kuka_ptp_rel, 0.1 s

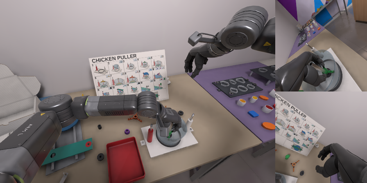R joints 126 46 -109 104 -95 63 -130, 521 -181 286, 5 1 -100, 98 18 5, 24, tips 15 27 125, 24 67 125, 6 66 126, -10 40 66, -21 39 59. L joints 73 17 -84 105 61 -57 21, 384 -116 61, 0 -5 -100, -36 93 -5, 23, tips 15 -28 124, 24 -66 125, 6 -66 125, -10 -43 56, -22 -42 51. Torso joints 327. Base. Camera 86 5 547, 75 6 -66, 8 -100 0

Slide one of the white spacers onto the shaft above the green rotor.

R: PTP_REL {A1 -0.13, A2 0.03, A3 -0.08, A4 0.08, A5 -0.15, A6 -0.12, A7 0.10}
R: GRIP(23.8)
L: PTP_REL {A1 2.49, A2 -0.07, A3 1.01, A4 0.63, A5 2.49, A6 -1.37, A7 0.52}
L: GRIP(30.0)
L: SET_thumb({thumb_x 0.0, thumb_y 1.6, thumb_z 0.2})
L: SET_index({index_x 0.0, index_y -2.3, index_z 0.0})
L: SET_middle({middle_x 0.0, middle_y -1.3, middle_z 0.0})
L: SET_ring({ring_x 0.0, ring_y -1.0, ring_z 0.0})
L: SET_little({little_x 0.0, little_y -1.0, little_z -1.0})
SET_torso({t1 1.2})
